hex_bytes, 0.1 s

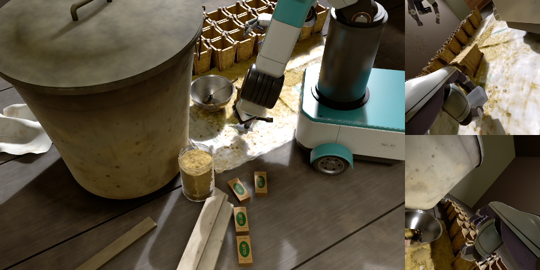R 157 952 1423, -57 82 7, -81 -57 11, 56, tips 15 12 122, 23 83 123, 7 83 123, -9 32 78, -18 32 70. L 114 1150 1137, -5 100 8, -9 7 -99, 35, tips 15 -19 122, 23 -69 123, 7 -69 123, -8 -29 69, -17 -31 61. Camera 1204, -3 72 69, 100 4 0

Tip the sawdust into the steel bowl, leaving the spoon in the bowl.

80080080080080080064A8008008008008008008008008008008008008008008007978228067FC7E4720C87800800800800800800800800800800800800800800800
